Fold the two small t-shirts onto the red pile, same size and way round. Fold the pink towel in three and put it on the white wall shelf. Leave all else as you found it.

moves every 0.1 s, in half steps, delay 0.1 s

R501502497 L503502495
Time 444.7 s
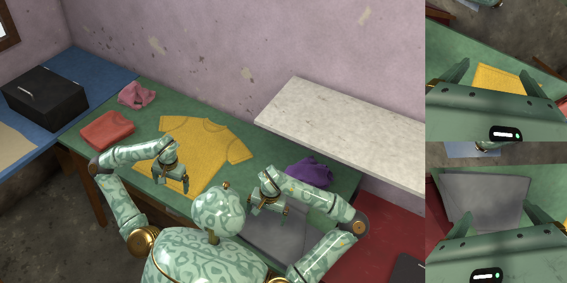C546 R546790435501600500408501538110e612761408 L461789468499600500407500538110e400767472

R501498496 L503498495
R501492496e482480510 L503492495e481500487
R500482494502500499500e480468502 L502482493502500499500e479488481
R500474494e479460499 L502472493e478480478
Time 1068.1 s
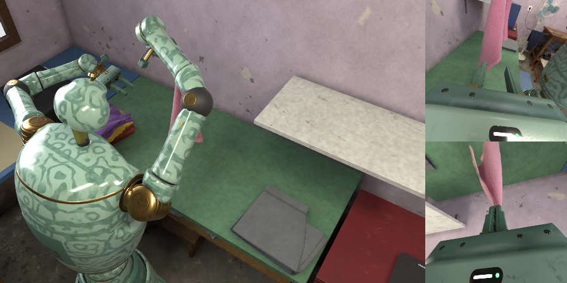C546 R466700535526588539417500556002e489675456 L414750561585529457455500411039e310733540

hold
hold
hold
hold
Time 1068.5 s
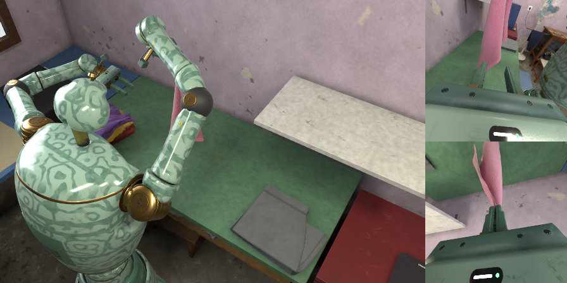C546 R466700535526588539417500556002e489675456 L414750561585529457455500411039e310733540

hold
hold
hold
hold
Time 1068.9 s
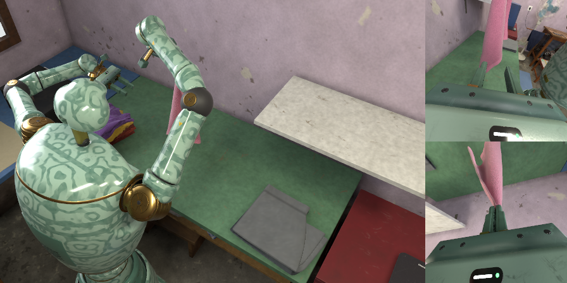C546 R466700535526588539417500556002e489675456 L414750561585529457455500411039e310733540

hold
hold
hold
hold
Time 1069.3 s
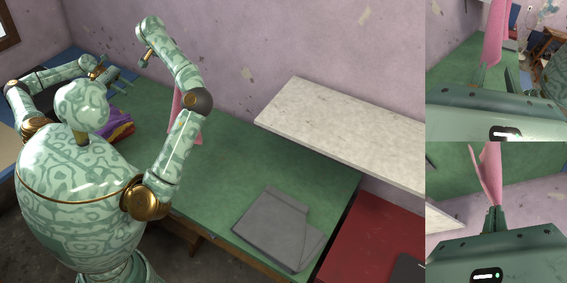C546 R466700535526588539417500556002e489675456 L414750561585529457455500411039e310733540

hold
hold
hold
hold
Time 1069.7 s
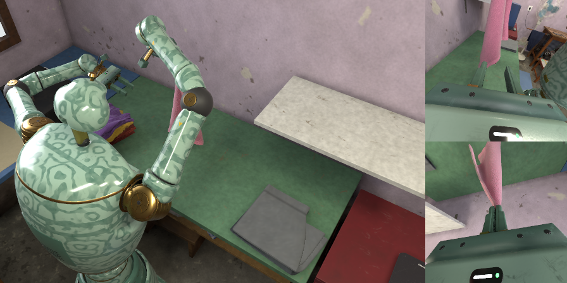C546 R466700535526588539417500556002e489675456 L414750561585529457455500411039e310733540

hold
hold
hold
hold
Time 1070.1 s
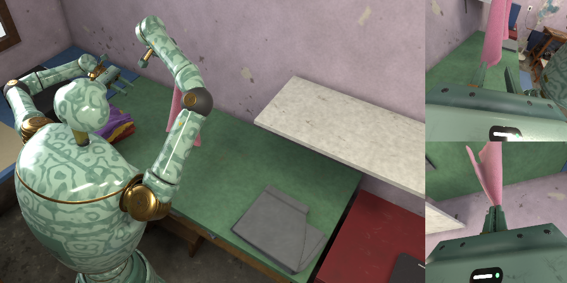C546 R466700535526588539417500556002e489675456 L414750561585529457455500411039e310733540

hold
hold
hold
hold
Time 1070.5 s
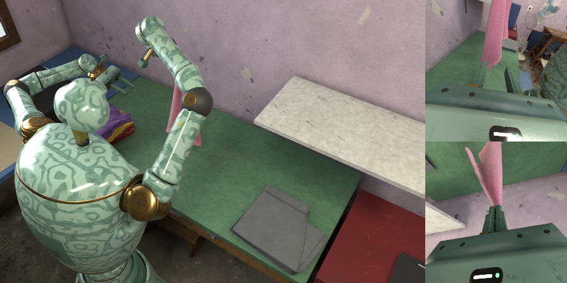C546 R466700535526588539417500556002e489675456 L414750561585529457455500411039e310733540

hold
hold
hold
hold
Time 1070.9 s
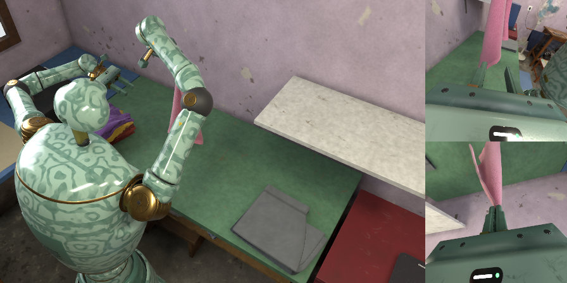C546 R466700535526588539417500556002e489675456 L414750561585529457455500411039e310733540

hold
hold
hold
hold
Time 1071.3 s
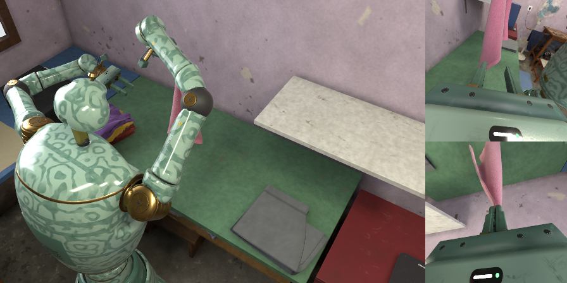C546 R466700535526588539417500556002e489675456 L414750561585529457455500411039e310733540

hold
hold
hold
hold
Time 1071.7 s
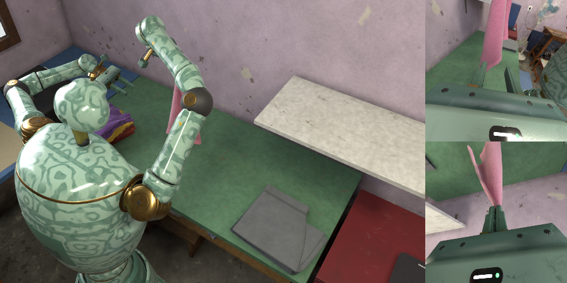C546 R466700535526588539417500556002e489675456 L414750561585529457455500411039e310733540

hold
hold
hold
hold
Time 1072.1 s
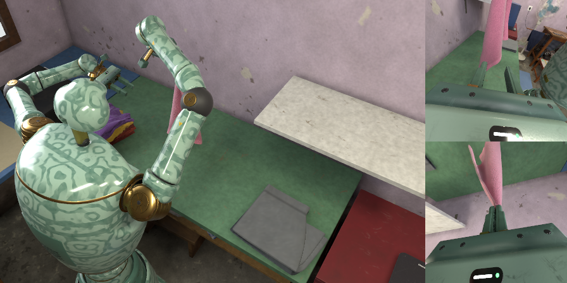C546 R466700535526588539417500556002e489675456 L414750561585529457455500411039e310733540

hold
hold
hold
hold
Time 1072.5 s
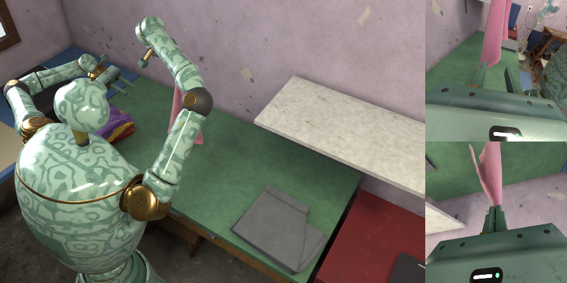C546 R466700535526588539417500556002e489675456 L414750561585529457455500411039e310733540

hold
hold
hold
hold
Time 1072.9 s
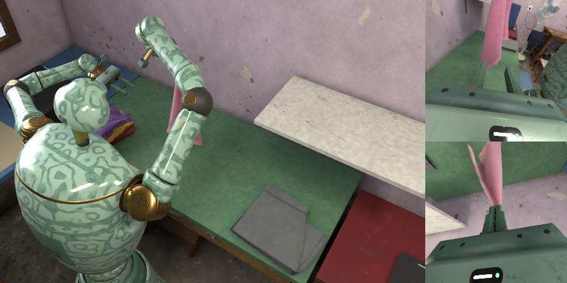C546 R466700535526588539417500556002e489675456 L414750561585529457455500411039e310733540

hold
hold
hold
hold
R501498497498506501500 L503500497499500498500
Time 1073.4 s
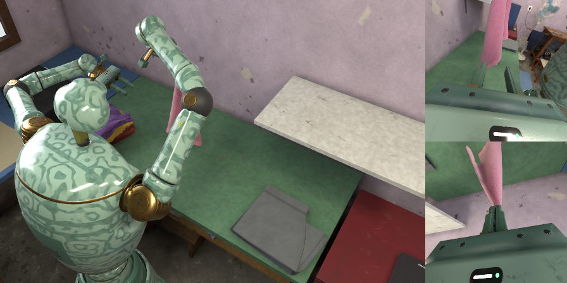C546 R466700535526588539417500556002e489675456 L414750561585529457455500411039e310733540

R503498497498512501500 L506500494
R504498494499518503500 L510500492497498497500
R508498491497522503500 L513502489496498495500
R507498489497526503500 L516504484498498494500
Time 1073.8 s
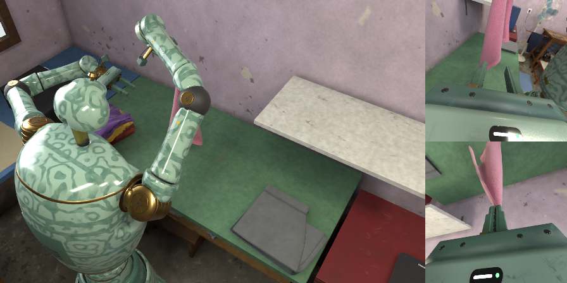C546 R467700534528589535424499565002e487674456 L416751560586526457455500411039e310734540

R507498489497528503500 L516502484499498496500
R508498491497526503500 L514502485499498496500
R508498491497526503500 L514502485498498494500
R508500491497528503500 L516502484496498495500
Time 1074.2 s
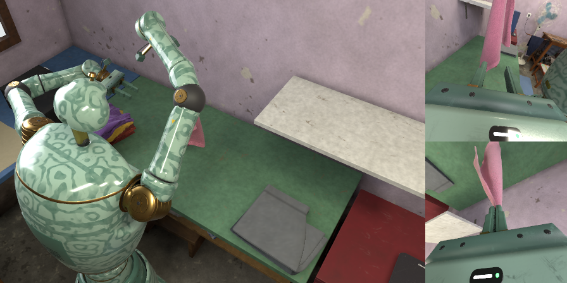C546 R469700533532591526438499578002e484673457 L419751557588522458457500410039e311735540

R507500489499528503500 L515502482497498497500
R507498489499526503500 L515502482499498496500
R507498489497526505500 L515500482498498494500e503496503
R507498489497526505500 L515502482498498494500e503502501
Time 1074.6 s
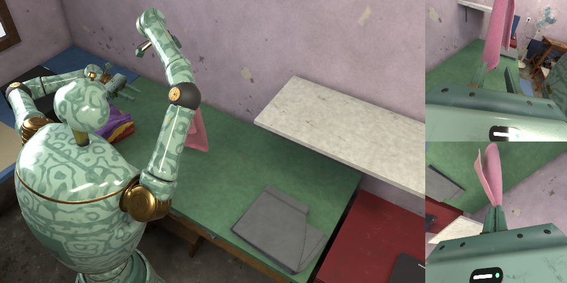C546 R470700531534592518455499590002e480672458 L423752553589519459458500409039e311736540

R508498491497526503500 L517502482499498496500e503506501
R507498489497528503500 L517502480497498497500
R507500489497528505500 L517502480
R508498491499526504500 L517504480499498498500
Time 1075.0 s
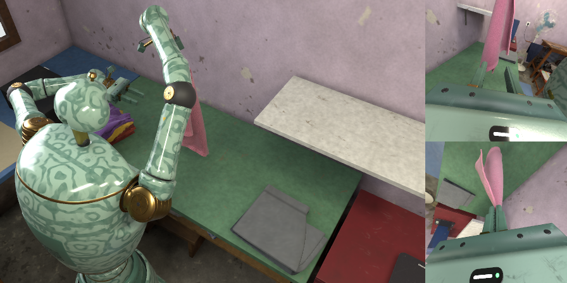C546 R472700529533594509475500597002e477672459 L426753549590515460459499409039e312737541

R508498491501526504500 L516502478
R507498489502526506500 L516502478
R507500489502526506500 L517504475
R508500491500526506500 L519504475
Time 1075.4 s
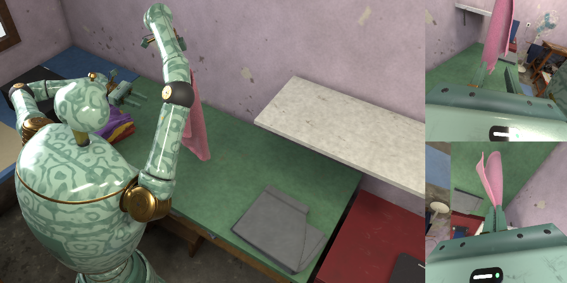C546 R473700527530595503494499600002e476672460 L430753545591514460460500408039e313738541

R508498491499526504500 L517502474
R506498492501528504500 L517502474
R505498490502526506500 L516504472500502500503
R509500489502526506500 L518504471
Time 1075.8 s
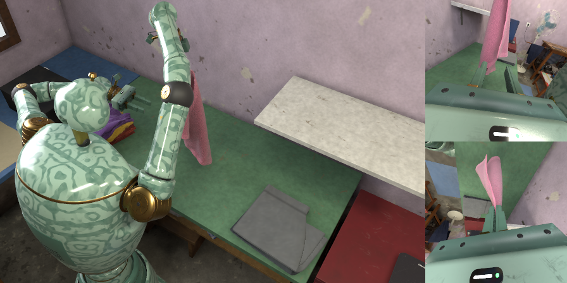C546 R475700526527596497515499599002e475673461 L434754539591514460460500409039e315739542

R510500491500526506500 L520502470500500500500
R508498491500526506500 L518502471
R505498490501526504500 L515502470
R506500492501524504500 L516502472
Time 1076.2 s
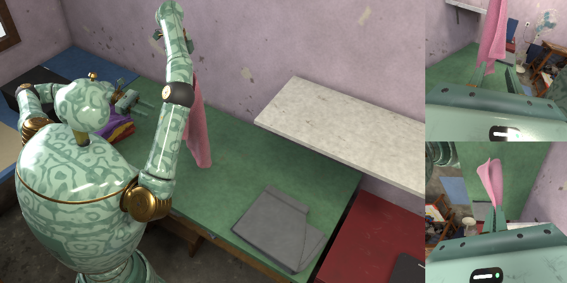C546 R477700524521598493534499594002e476673461 L439755533590514460459500409042e317740543

R506500492501520504500 L515502474
R504500494501516504500 L511502482
R503498495499512503500 L506500486
hold
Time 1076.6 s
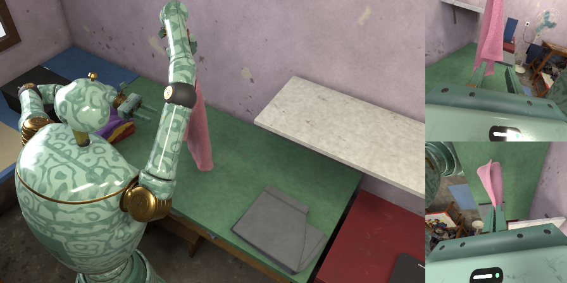C546 R478700523517598491547500588002e477674461 L441756528590514460459500409042e320741544

L501498497
hold
hold
hold
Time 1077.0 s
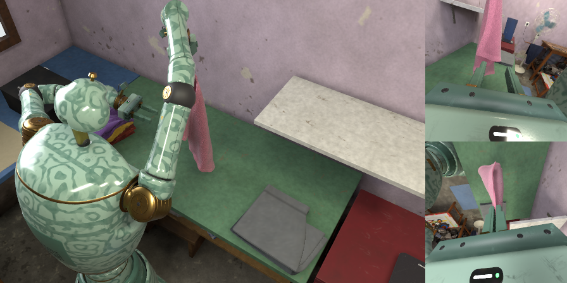C546 R478700522517598490548501588002e476674461 L442755527590514460459500409042e320741545

hold
hold
hold
hold
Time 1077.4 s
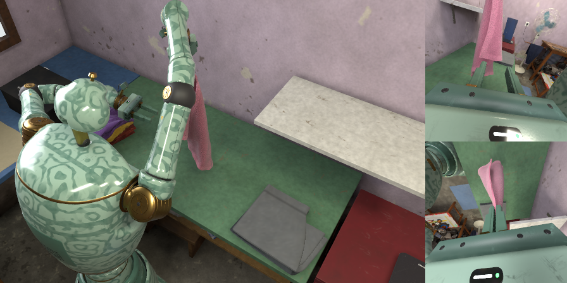C546 R478700522517598490548501588002e476674461 L442755527590514460459500409042e320741545

hold
hold
hold
hold
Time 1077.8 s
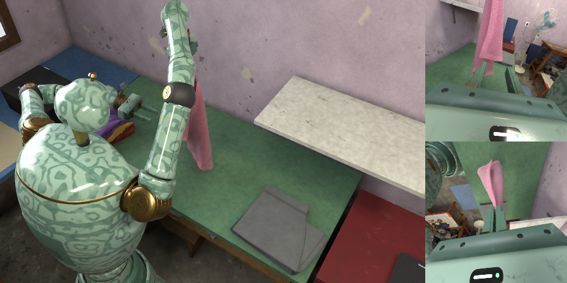C546 R478700522517598490548501588002e476674461 L442755527590514460459500409042e320741545

hold
hold
hold
hold
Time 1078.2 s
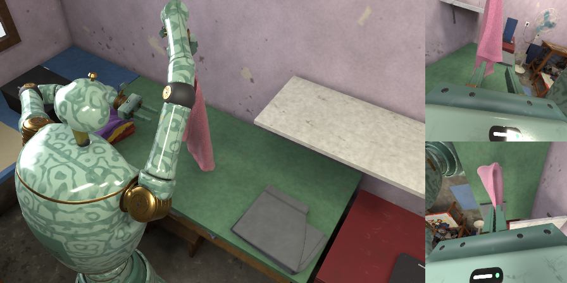C546 R478700522517598490548501588002e476674461 L442755527590514460459500409042e320741545

R499500498502498499500
R499500498502492499500
R499498498500486500500
R499498498500484500500
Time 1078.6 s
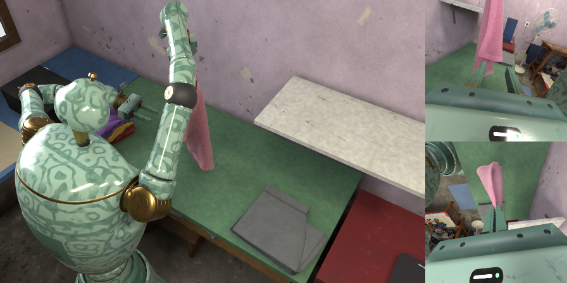C546 R478700522517598492544500590002e478673460 L442755527590514460459500409042e320741545

R497498499500482500500
R497498497500480500500
R499498496500480500500e515502495
R499500496500480500500
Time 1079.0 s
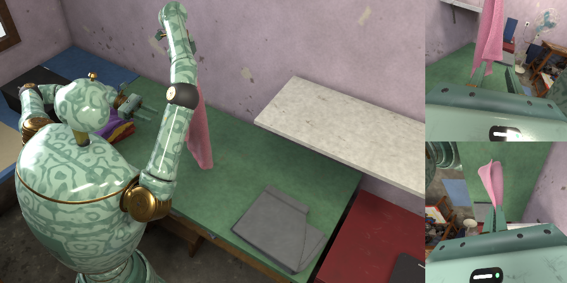C546 R478700522519598494531500595002e479673459 L442755527590514460459500409042e320741545

R499500498500480500500
R497500499499480498500
R497498499500480500500
R497498499500480500500
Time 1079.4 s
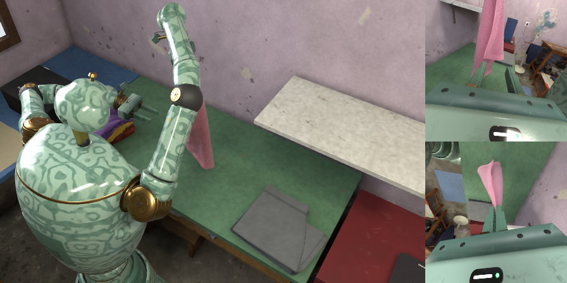C546 R478700522520598497516500599002e482673458 L442755527590514460459500409042e320741545

R499500496500482500500
R499500496500482500500
R497498499500480500500
R497498499500480500500
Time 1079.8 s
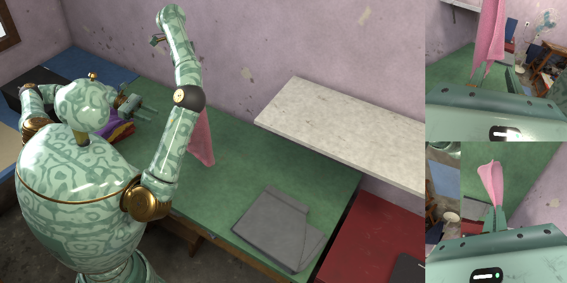C546 R477700522520598500502500600002e484673456 L442755527590514460459500409042e320741545

R497498499500480500500
R497500497500480500500
R497500497501480497500
R499498498501482497500
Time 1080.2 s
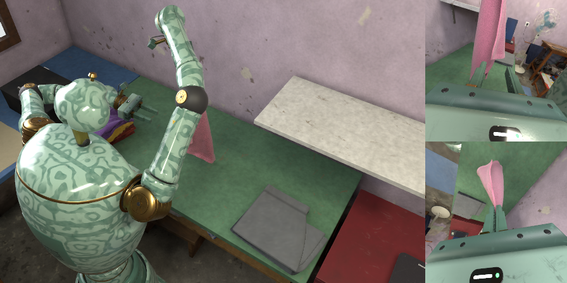C546 R477700521520598503486500599002e485672455 L442755527590514460459500409042e320741545

R499498498500482500500
R497500497500480500500
R497500497500480500500
R497498499500480500500
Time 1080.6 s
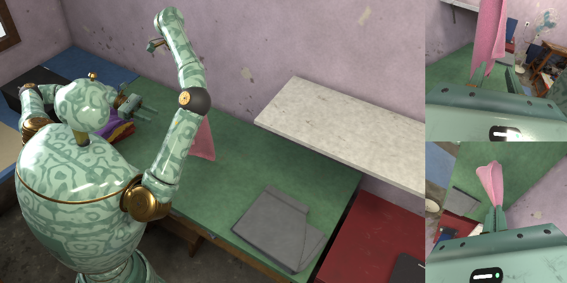C546 R477700521520598506472500596002e487672454 L442755527590514460459500409042e320741545

R497498499500480500500
R497498499500482500500
R497500497500484500500
R497500497500484500500
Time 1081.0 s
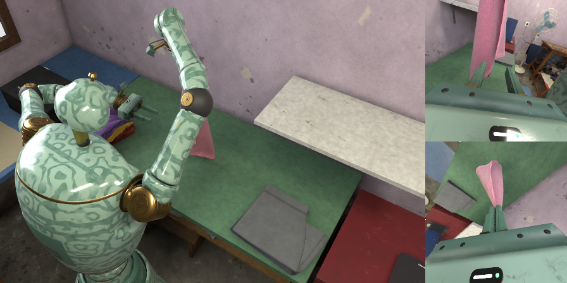C546 R476700521519598509459500591002e489672452 L442755527590514460459500409042e320741545

R499498498500488500500
R499498498500492500500
hold
hold
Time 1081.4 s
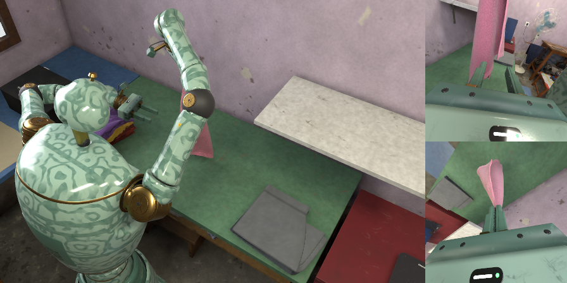C546 R476700521518598510452500588002e490672452 L442755527590514460459500409042e320741545

hold
hold
hold
hold
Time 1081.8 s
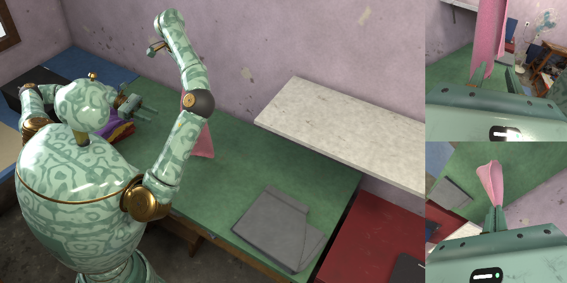C546 R476700521518598510452500588002e490672452 L442755527590514460459500409042e320741545

hold
hold
hold
hold
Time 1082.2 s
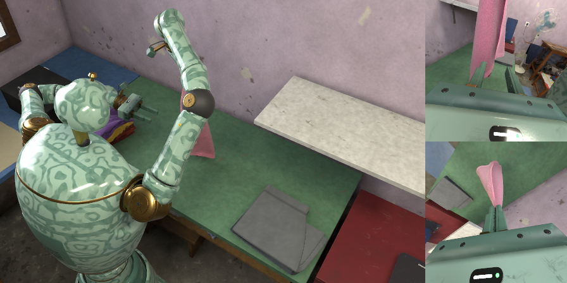C546 R476700521518598510452500588002e490672452 L442755527590514460459500409042e320741545

hold
hold
hold
hold
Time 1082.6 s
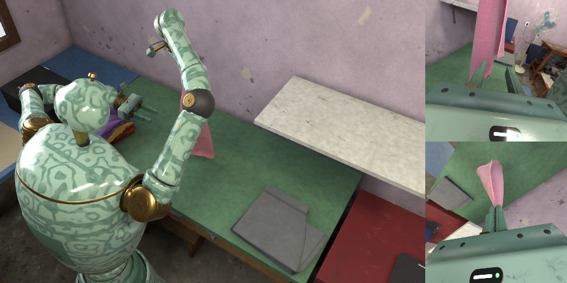C546 R476700521518598510452500588002e490672452 L442755527590514460459500409042e320741545

hold
hold
hold
hold
hold
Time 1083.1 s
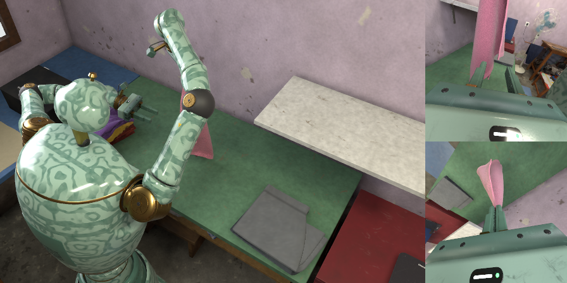C546 R476700521518598510452500588002e490672452 L442755527590514460459500409042e320741545

hold
hold
hold
hold
L510502492500500500497
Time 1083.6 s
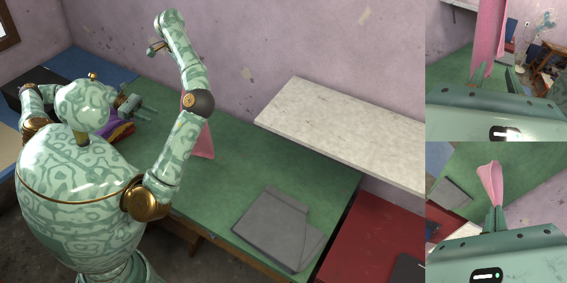C546 R476700521518598510452500588002e490672452 L442755527590514460459500409042e320741545

L522506482500500500493
L534510474
L543512469500500500495
L548512468
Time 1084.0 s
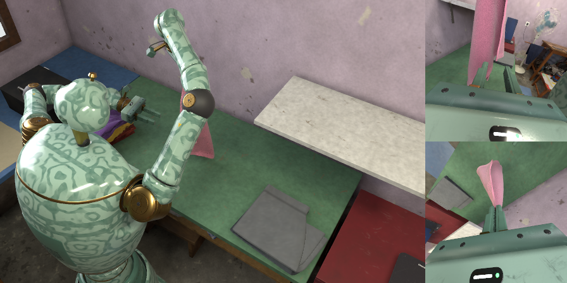C546 R476700521518598510452500588002e490672452 L446757524590514460459500409035e325742547

L551512469
L550510473
L548510474
L544508475
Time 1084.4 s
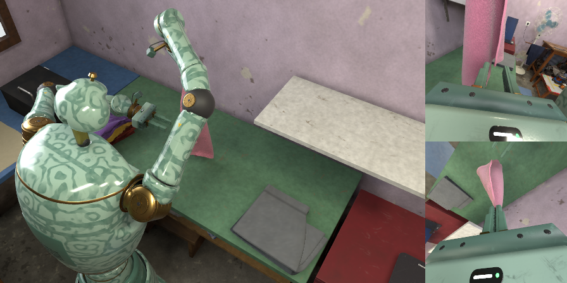C546 R476700521518598510452500588002e490672452 L458759518590514460459500409030e337743550

L540506481503500501497
L531504486
L520504489
L509500495
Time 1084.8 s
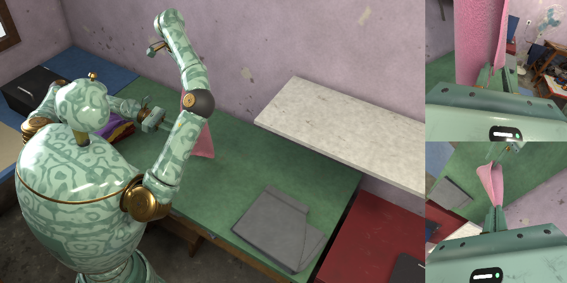C546 R476700521518598510452500588002e490672452 L467761513590515459459500409027e347742552

hold
hold
hold
L499500498
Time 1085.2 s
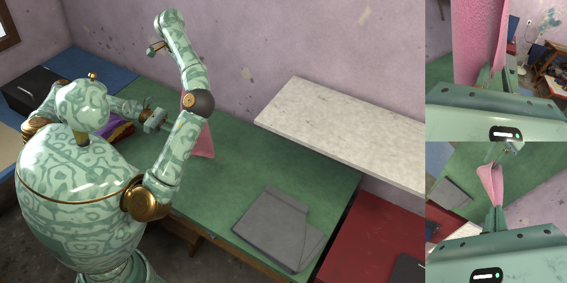C546 R476700521518598510452500588002e490672452 L468761513590515460459500409027e349742552

hold
hold
hold
hold
L499498498500500500473
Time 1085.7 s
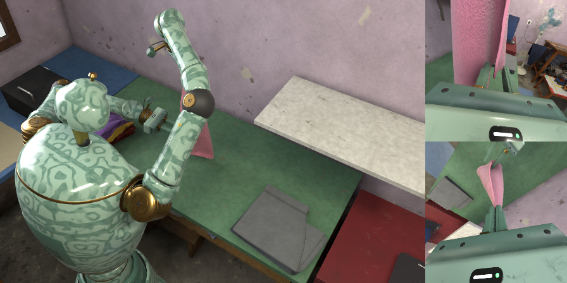C546 R476700521518598510452500588002e490672452 L468761513590515460459500409027e349742552

hold
hold
hold
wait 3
R499498496503502503500 L491496505503500503500
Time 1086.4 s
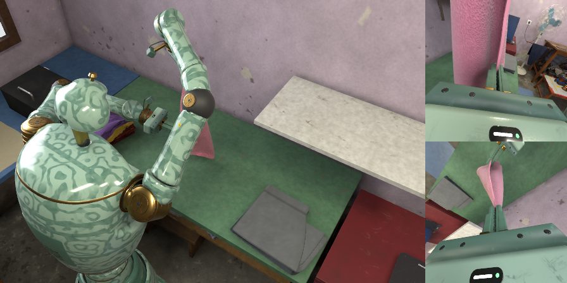C546 R476700521518598510452500588002e490672452 L468761513590515460459500409002e349742552

R502498493504508507500 L480492511509498508500
R505498490506512511500 L469486514513498513500
R504498486509516516500 L463482521516498516500
R504498486512518517500 L463478521518500517500
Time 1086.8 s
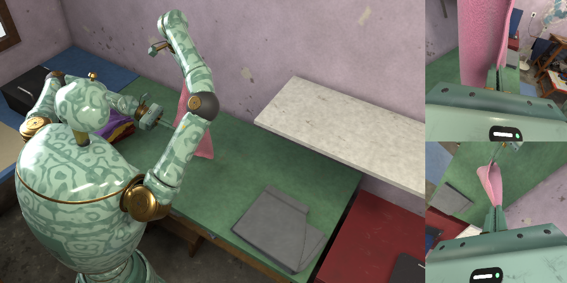C546 R477700519513598513459494591002e493673450 L463759515589524462460504408002e346732553

R504498486510518518500 L463476521520500517500
R504498486509518516500 L463476521520498517500
R504498486509518516500e537524486 L464474520520498517500
R504498486510518518500 L466472519518498517500
